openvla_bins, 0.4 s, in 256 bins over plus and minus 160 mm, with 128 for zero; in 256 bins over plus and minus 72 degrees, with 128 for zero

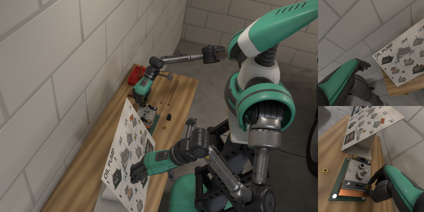R -84 -13 1568, -11 74 66, -59 49 -64, 3, tips 15 33 124, 16 59 126, 7 44 74, -10 40 66, -21 39 59. L -16 216 943, -11 74 67, 99 14 0, 96, tips 15 12 123, 21 -106 124, 4 -106 125, -13 -107 122, -28 -104 102. Base. Camera 1132, 11 -74 -67

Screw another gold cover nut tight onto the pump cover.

128 128 128 123 167 163 0 129 144 122 132 112 121 128 128 125 128 128 125 128 128 126 128 128 128 128 128 128 255 128 128 128 128 128 128 128 128 128 128 128 128 128 128 128 128 128 128
